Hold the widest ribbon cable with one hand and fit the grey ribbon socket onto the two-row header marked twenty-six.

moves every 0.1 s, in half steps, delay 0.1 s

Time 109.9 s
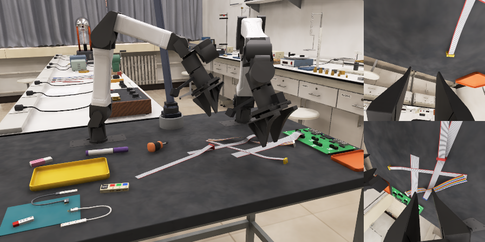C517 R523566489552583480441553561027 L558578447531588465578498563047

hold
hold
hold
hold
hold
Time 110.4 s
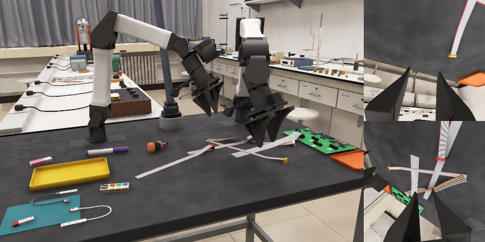C517 R523566489552583480441553561027 L557578447531589466579496561050

hold
hold
hold
hold
hold
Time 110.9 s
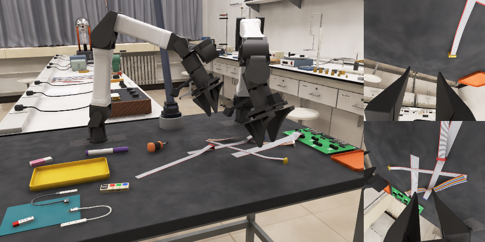C517 R523566489552583480441553561027 L557578447531589466579496561050

done
